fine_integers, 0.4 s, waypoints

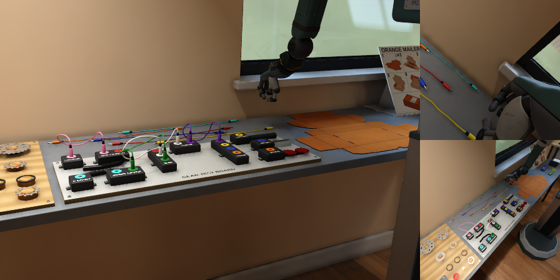R 85 -601 108, 4 -8 -100, -4 -100 8, 7, tips 18 31 106, 18 63 108, 7 44 74. Base. Camera 931 570 426, -45 -84 -31, -88 47 2
8503,-60149,10844,30596,-567,648,696,1800,3117,10646,1784,6262,10791,657,4364,7426,0,0,0

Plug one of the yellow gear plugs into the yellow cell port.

5876,-61504,2946,30743,-461,7,691,1808,3097,10649,1778,6257,10789,655,4377,7393,-4,0,3
